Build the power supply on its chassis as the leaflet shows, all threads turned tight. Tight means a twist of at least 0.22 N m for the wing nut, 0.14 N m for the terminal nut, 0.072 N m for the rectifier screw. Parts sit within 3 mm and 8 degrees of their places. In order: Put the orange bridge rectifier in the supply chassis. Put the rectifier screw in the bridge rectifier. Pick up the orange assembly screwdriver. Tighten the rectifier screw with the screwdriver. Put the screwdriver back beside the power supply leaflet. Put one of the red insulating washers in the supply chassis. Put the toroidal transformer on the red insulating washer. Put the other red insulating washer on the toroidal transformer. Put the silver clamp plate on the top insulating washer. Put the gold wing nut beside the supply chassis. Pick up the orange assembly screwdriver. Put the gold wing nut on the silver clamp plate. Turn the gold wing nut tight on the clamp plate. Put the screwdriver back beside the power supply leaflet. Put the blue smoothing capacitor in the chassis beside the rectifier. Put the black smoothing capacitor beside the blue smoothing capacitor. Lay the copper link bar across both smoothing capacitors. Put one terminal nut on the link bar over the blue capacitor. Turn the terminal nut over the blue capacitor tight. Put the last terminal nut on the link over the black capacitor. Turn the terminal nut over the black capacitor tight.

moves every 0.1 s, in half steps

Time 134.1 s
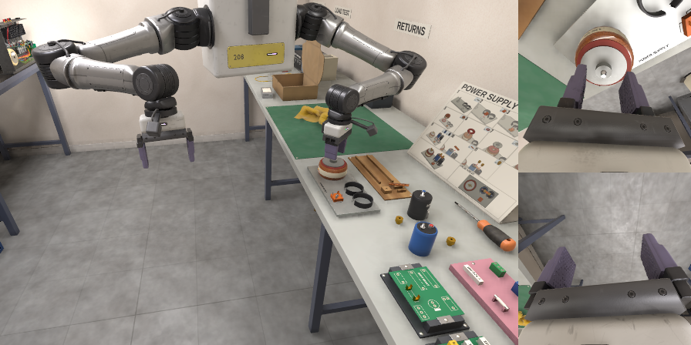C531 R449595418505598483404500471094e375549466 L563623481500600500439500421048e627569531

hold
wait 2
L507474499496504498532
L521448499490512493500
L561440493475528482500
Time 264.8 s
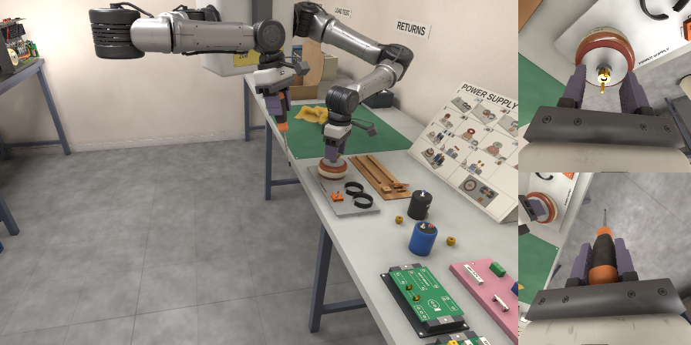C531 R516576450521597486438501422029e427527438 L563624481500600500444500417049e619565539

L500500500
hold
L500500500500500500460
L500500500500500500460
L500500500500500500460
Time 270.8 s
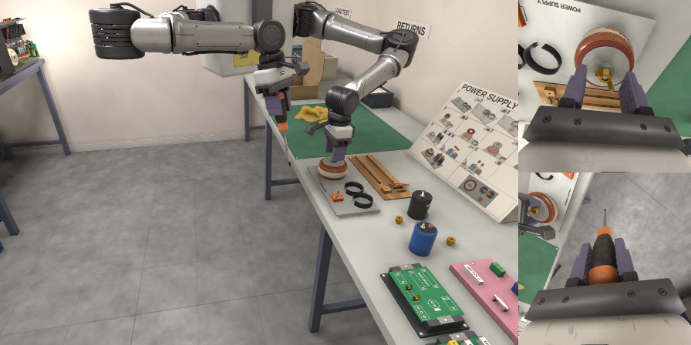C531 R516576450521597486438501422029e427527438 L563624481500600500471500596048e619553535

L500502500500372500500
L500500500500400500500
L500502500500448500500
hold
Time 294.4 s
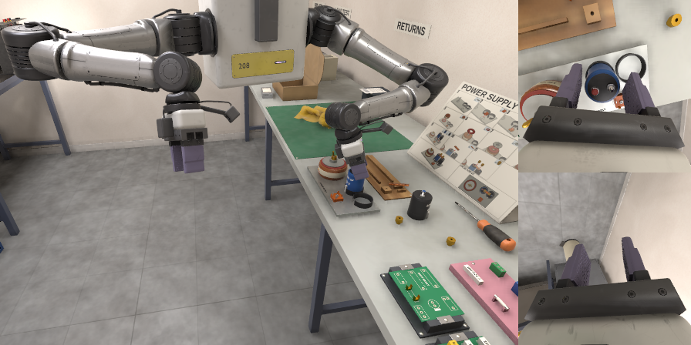C531 R468582388507591460556463426046e386534430 L579621454540591491479499402059e631571499

L572446454493466523500e539458538
R500500500 L597478439492450536500e538476555
L611498428493440543500e529486551
L609502428496438542500
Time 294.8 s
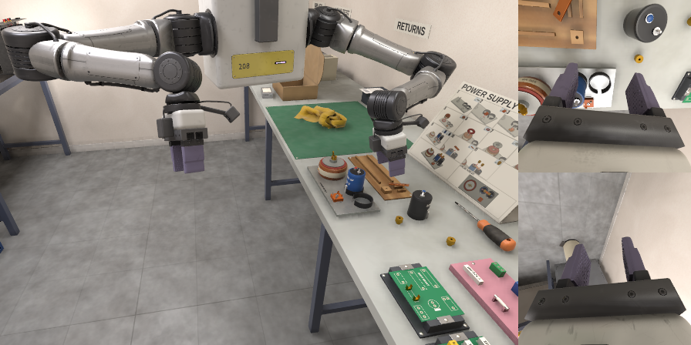C531 R468582388508591460556463426046e386534430 L596614443520598496512494401069e638564508

L596508437499446535500
L579512449502460525500
L551516467501476516500
L530518479500486509500
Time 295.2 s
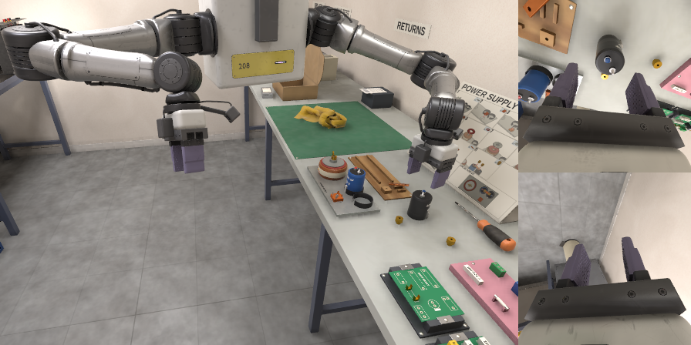C531 R468582388507591460556463426046e386534430 L613616432501600500542500409069e638565509

L513514491
hold
hold
hold
hold
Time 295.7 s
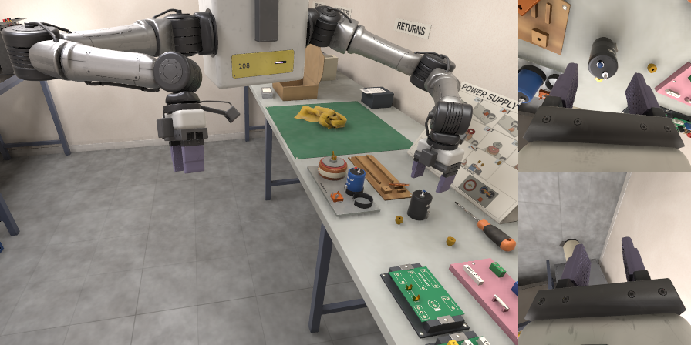C531 R468582388507591460556463426046e386534430 L615618431500600500544500410069e638565509

hold
hold
hold
L499500502
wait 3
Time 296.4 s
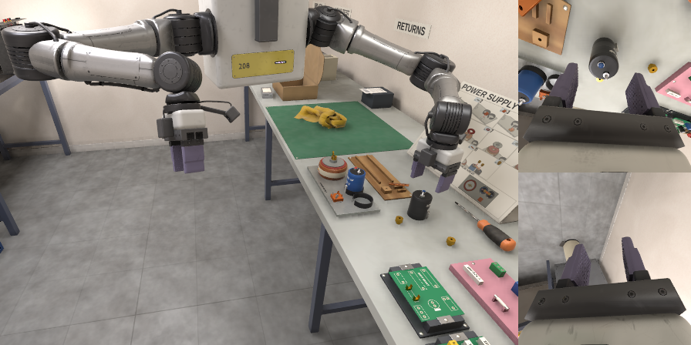C531 R468582388507591460556463426046e386534430 L615618431500600500544500410069e638565509

L495526497
L491552496500498500500
L488572497
L493572497
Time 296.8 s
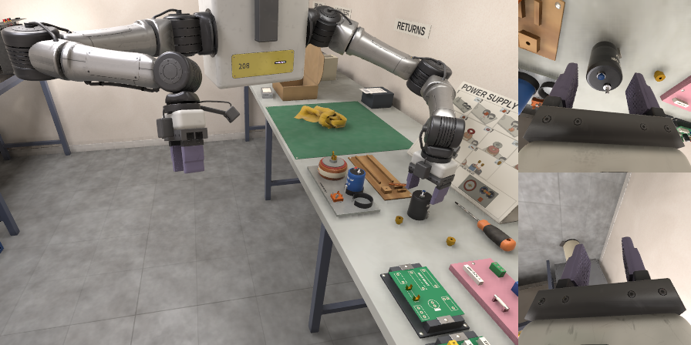C531 R468582388507591460556463426046e386534430 L613628430500600500545500410069e636569508

L496560498
L498540499
L500520500
hold
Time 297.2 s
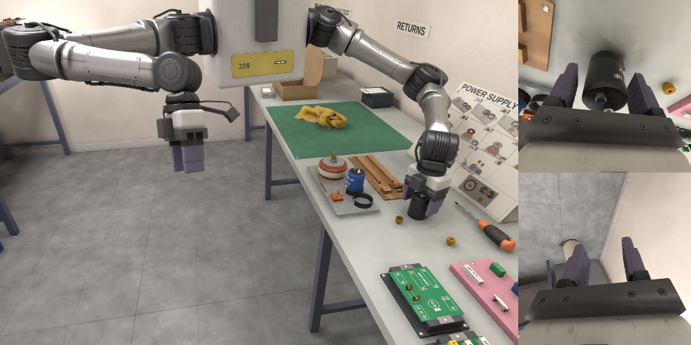C531 R468582388507591460556463426046e386534430 L613636430500600500545500410069e634573507

hold
L500498500500500500470
hold
hold
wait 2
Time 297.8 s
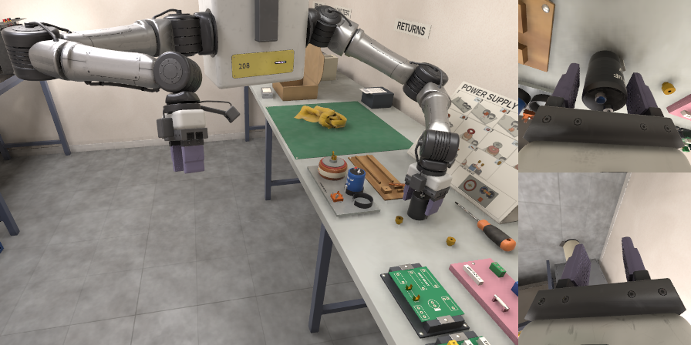C531 R468582388507591460556463426046e386534430 L613636430500600500545500410060e634573507

hold
hold
hold
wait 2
L497484501500510500500
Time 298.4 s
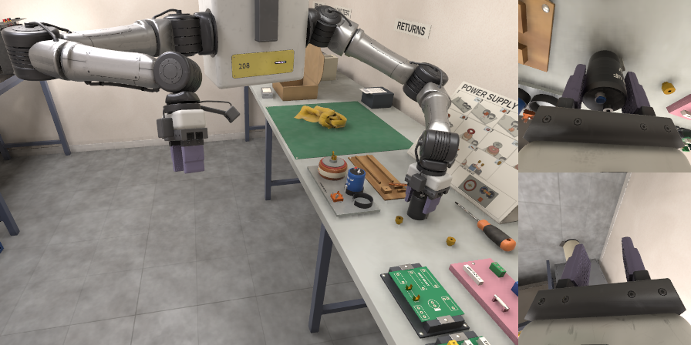C531 R468582388507591460556463426046e386534430 L613636430500600500545500410050e634573507

L492468503500526500500
L475458506500554500500
L460460510500580500500
L449470514500598500500
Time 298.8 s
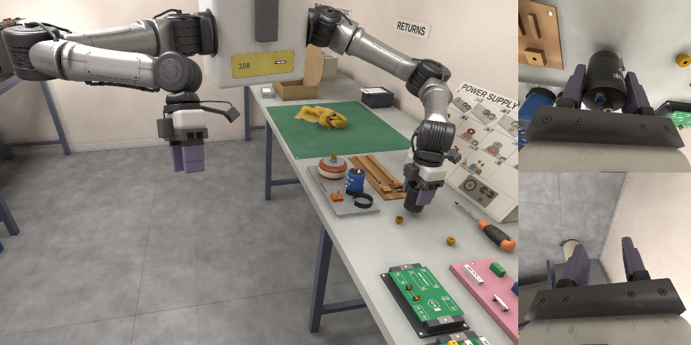C531 R468582388508591460556463426046e386534430 L608629432500600500511500401050e636570507

L448478516500606500500e504478491
L448486516500610500500e502480490
L448488516500610500500e501484489
L448492516502608501500e499490488
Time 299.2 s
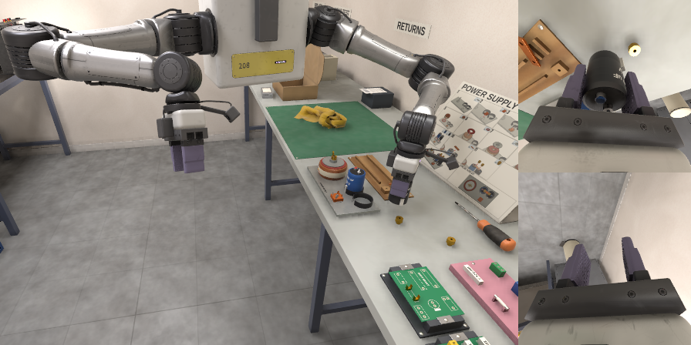C531 R468582388507591460556463426046e386534430 L597625435501600500439500421050e636566506

L448492516502610501500e498490486
L448494516500610500500e496490485
L447494515500608500500e493490481
L446498517500598500500e491492481
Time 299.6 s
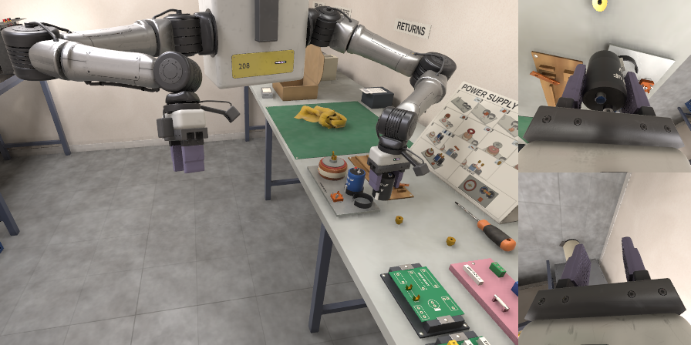C531 R468582388507591460556463426046e386534430 L587624438501600500401501487050e635564502

L449500514502582501500
L459506512502560501500
L472510509500542500500
L484508506499522502500
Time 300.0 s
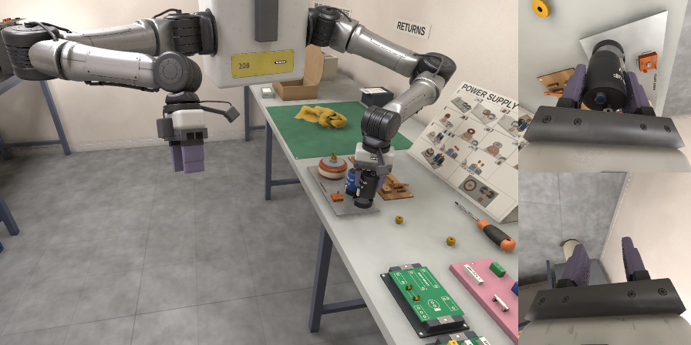C531 R468582388507591460556463426046e386534430 L578625441501600500406501533050e633564499

L495502502
hold
hold
hold
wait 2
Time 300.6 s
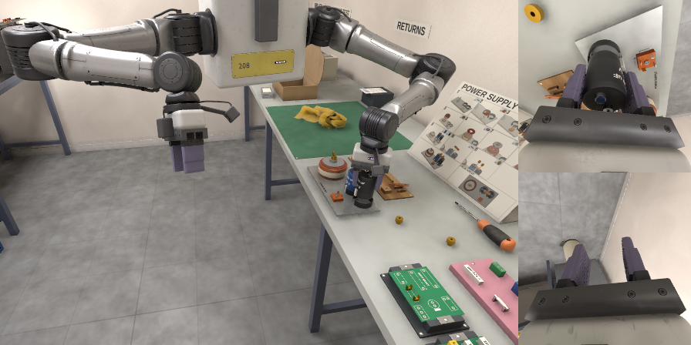C531 R468582388507591460556463426046e386534430 L577626441500600500407500536050e633565499

L500516500
L500534500
L499536502501500498500
L500524500
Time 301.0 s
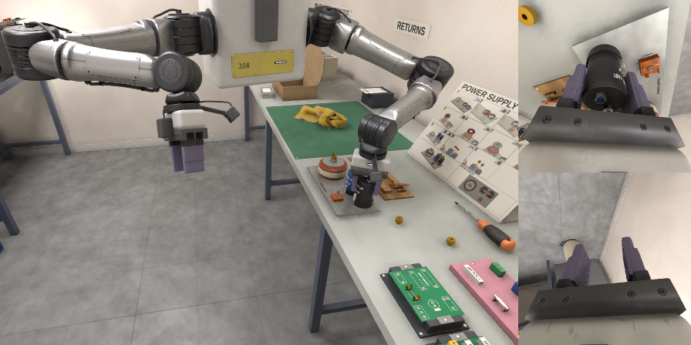C531 R468582388507591460556463426046e386534430 L577631441500600500407500536050e632567499

L501514498
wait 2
L500500500500500500510
L500500500500500500509
hold
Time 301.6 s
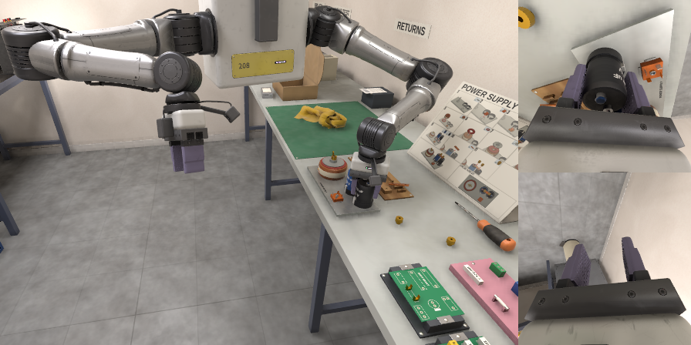C531 R468582388507591460556463426046e386534430 L577633441501600500407500536050e632568499

hold
hold
hold
hold
hold
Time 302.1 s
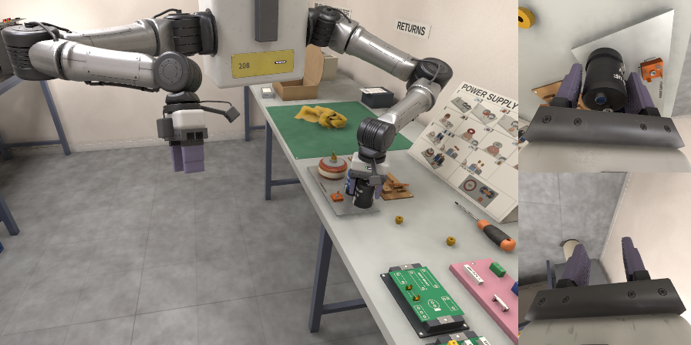C531 R468582388507591460556463426046e386534430 L577633441501600500407500536059e632568499

L500474500
L502446501498498499470
L514418507495488497500
L530410521493474497500
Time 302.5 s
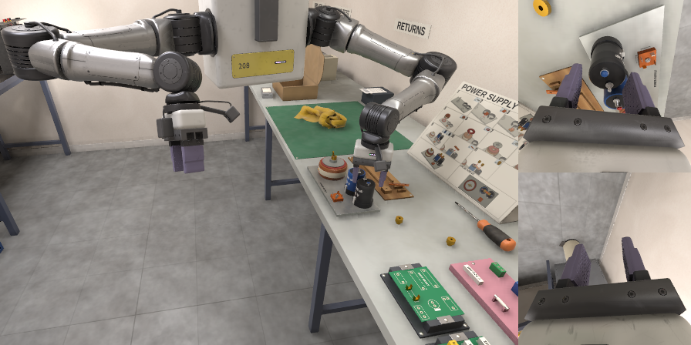C531 R468582388507591460556463426046e386534430 L579621442502600498405502531059e634564500

L555436537485450495500
L576476549478430494500
L581504554473422496500e539492600
L576510549470420497500
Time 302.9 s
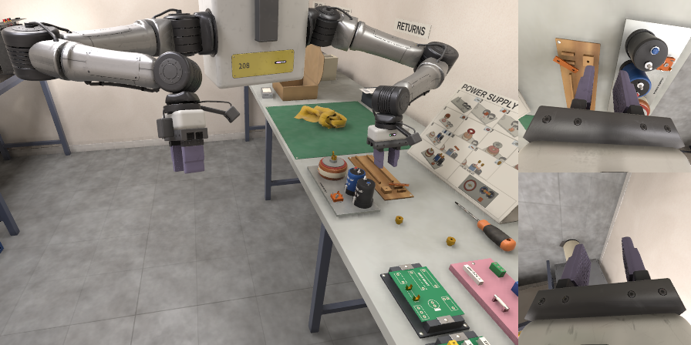C531 R468582388508591460556463426046e386534430 L594615451509598484402506482029e643559517

L570514544469422501500
L568518543466422506500
L569528546464422510500
L568536543464426510500
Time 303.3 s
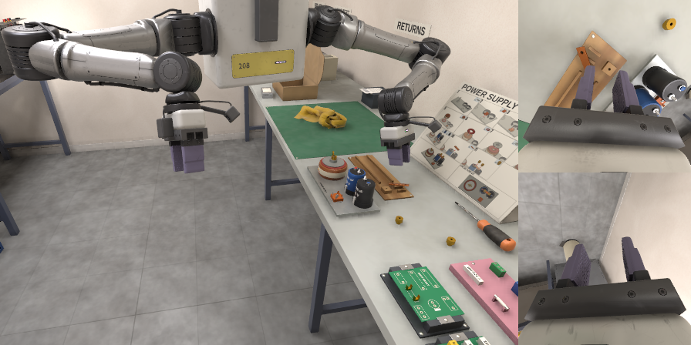C531 R468582388508591460556463426046e386534430 L608620461518593468426492433029e647560537

L555546534469440510500
L537550524475454510500
L520546514483470508500
L511534505489482504500
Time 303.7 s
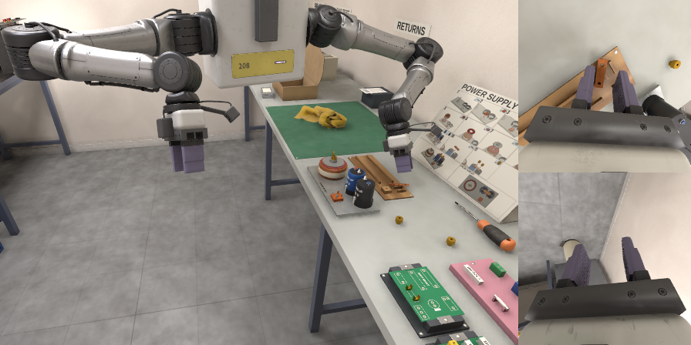C531 R468582388508591460556463426046e386534430 L615629465523589460450476417029e647561548

L504518502495492502500e499502497
hold
hold
L500500500
hold
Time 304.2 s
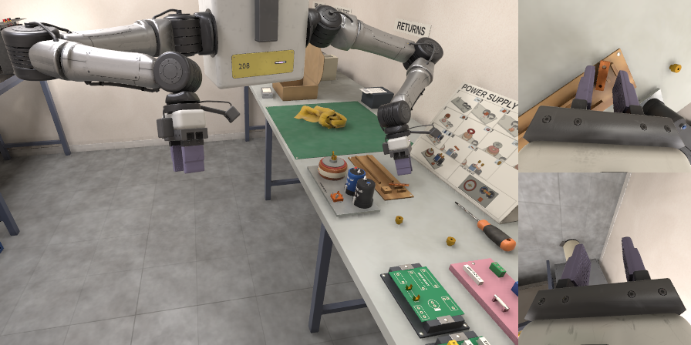C531 R468582388507591460556463426046e386534430 L616631465523588459452474416029e647562548

hold
L505522489500498500500
L509542480
L509544480
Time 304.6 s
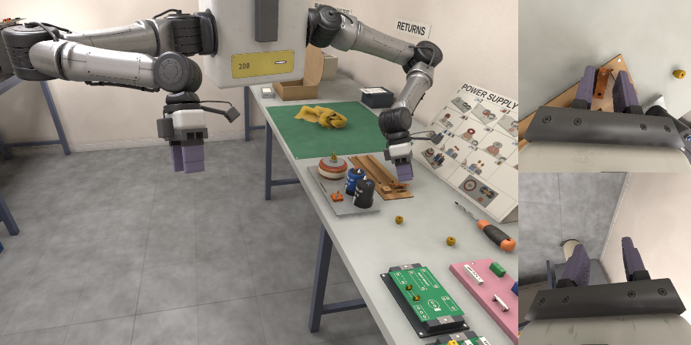C531 R468582388507591460556463426046e386534430 L617636462524588459452474416029e646564546

L507532486
L505516494
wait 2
L500500500500500500480
hold
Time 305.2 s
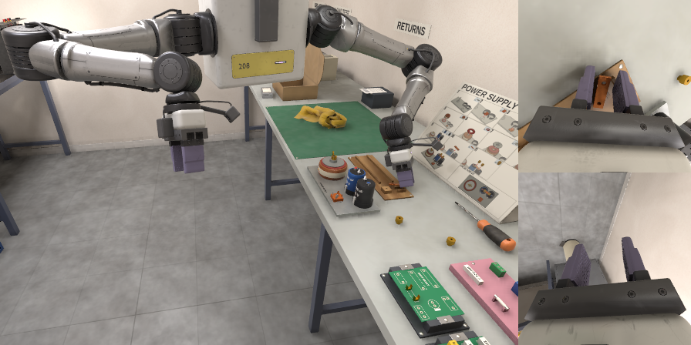C531 R468582388507591460556463426046e386534430 L618639461524588459452474416029e645566544

L500500500
hold
hold
hold
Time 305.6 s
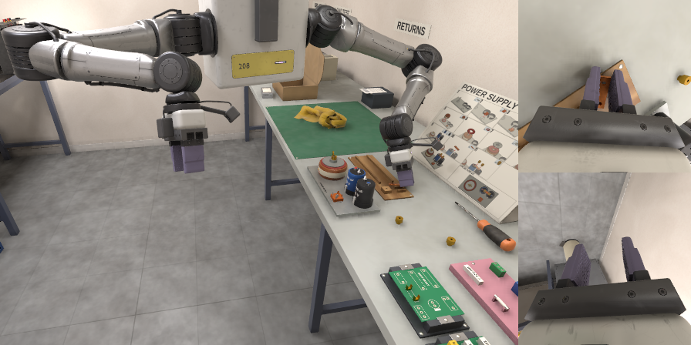C531 R468582388507591460556463426046e386534430 L618639461524588459452474416016e645566544

hold
hold
L498480499503502499500
L493458497505508498500
L474434485511524496500
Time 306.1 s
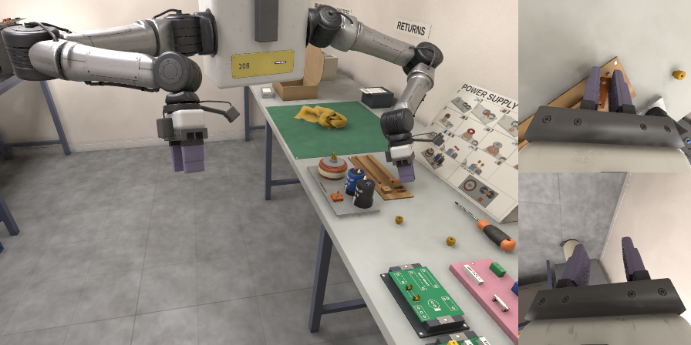C531 R468582388507591460556463426046e386534430 L617634461523589461449477417016e646565544

L448424475519540493500
L417426461526558492500e500484425
L398440450530568492500e491494396
L387456445529572494500e480498378
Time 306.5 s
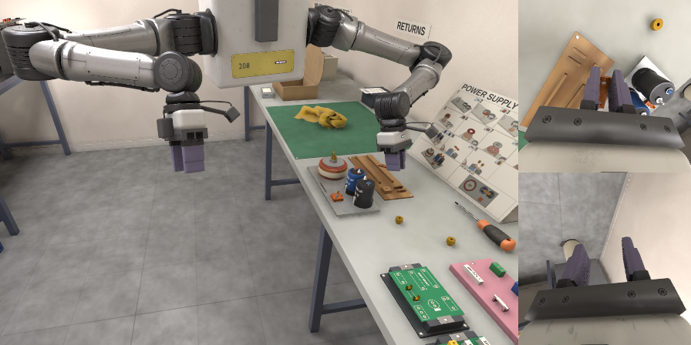C531 R468582388507591460556463426046e386534430 L599620452514594470418494443016e646562531

L386466446526570497500
L402476454519556498500
L423486462513540500500
L448498475508524502500
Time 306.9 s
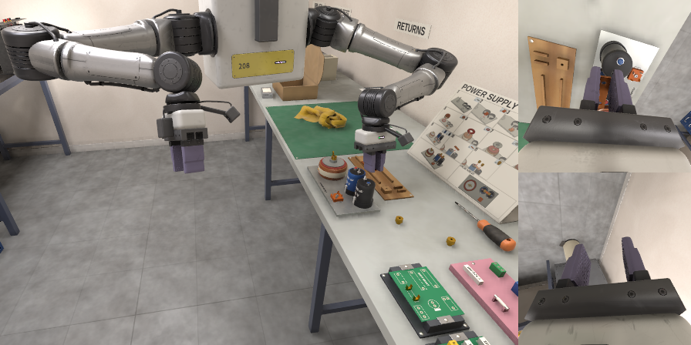C531 R468582388507591460556463426046e386534430 L580616444505598479403500476016e639562509

L466504484504514502500
L484506492
L495502497500502500500
hold
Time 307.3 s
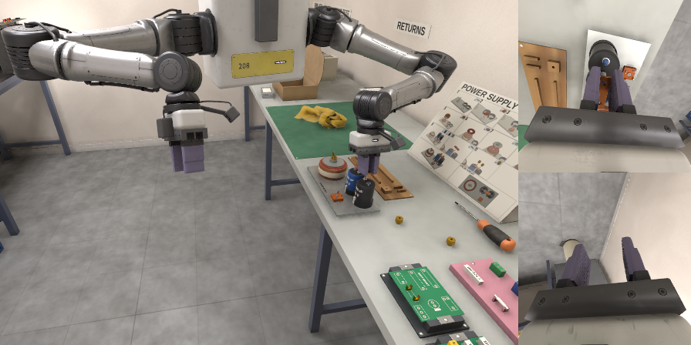C531 R468582388507591460556463426046e386534430 L577616442504598480402500480016e637564505

hold
hold
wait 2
L500514500
L500528500500502500500
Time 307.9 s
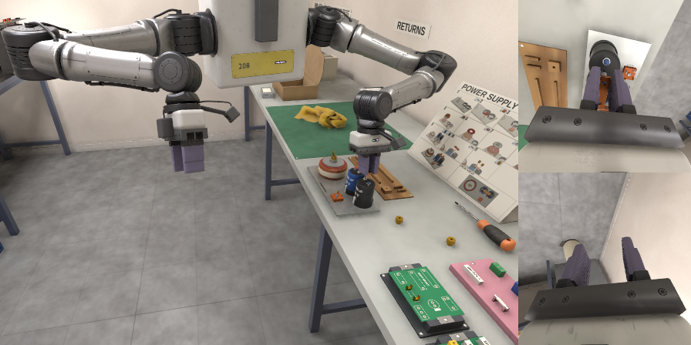C531 R468582388507591460556463426046e386534430 L577617442504598480402500480016e637564505

L500532500
L500524500
L500512500
hold
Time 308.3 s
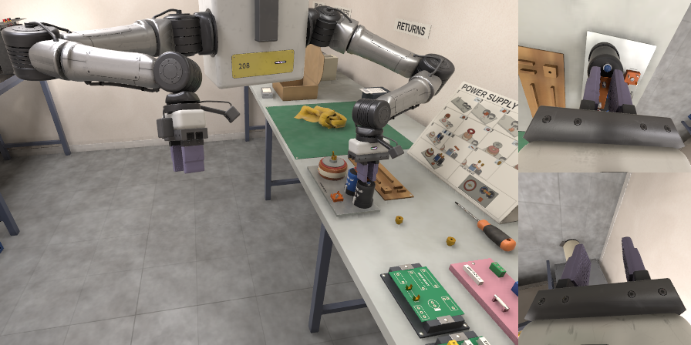C531 R468582388507591460556463426046e386534430 L577622442504598480402500481016e636566506

hold
L500500500500500500510
L500500500500500500508
hold
hold
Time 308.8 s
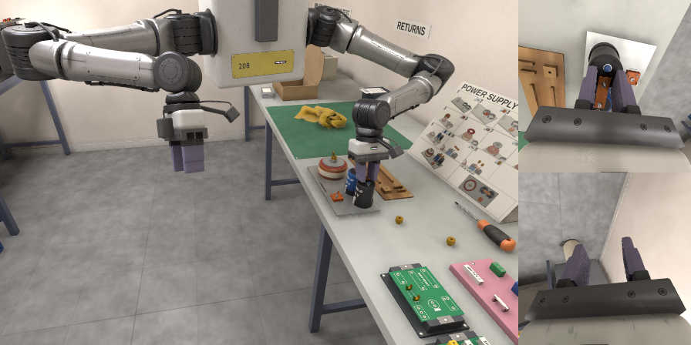C531 R468582388507591460556463426046e386534430 L577622442504598480402500481024e636566506

hold
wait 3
L507478494502496501508
L517458482503488504500e506472492
L547466451508468506500
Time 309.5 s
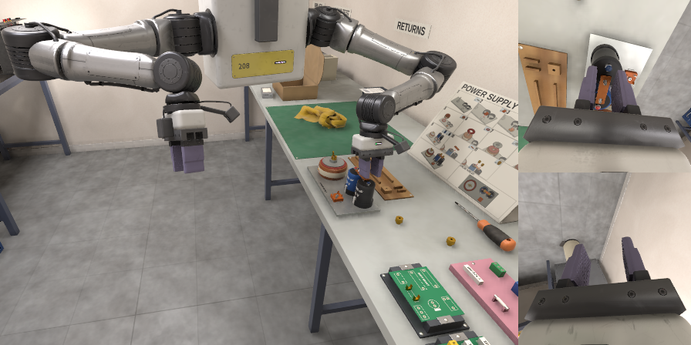C531 R468582388507591460556463426046e386534430 L580617440504598481403499475024e637564505

L572494426515450509500
L582526415518436513500
L576546419519434511500
L556560442516446508500
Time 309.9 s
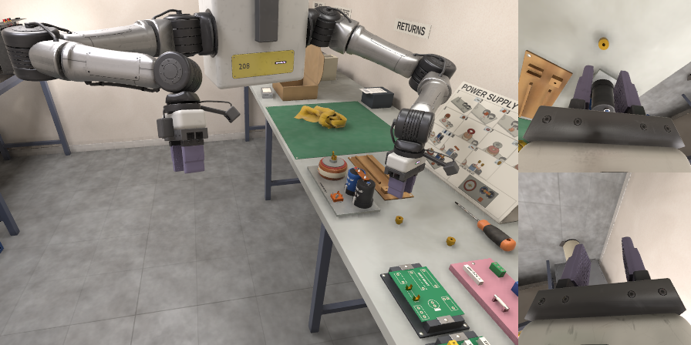C531 R468582388507591460556463426046e386535430 L595623423501600496423498436032e633565499

L534562465510462502500
L516554485506478501500
L506540496503486499500
L501520498
